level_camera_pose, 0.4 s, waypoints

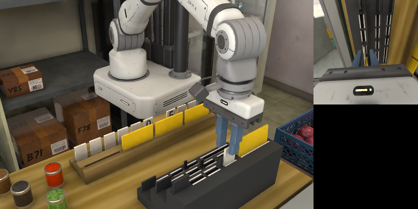R 144 400 550, 0 100 -1, -60 0 80, 24. Base. Camera 558, 0 49 87, 100 1 0
R536600388500600499440500580024 B500500500

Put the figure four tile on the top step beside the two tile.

R518596394500600500439500579024
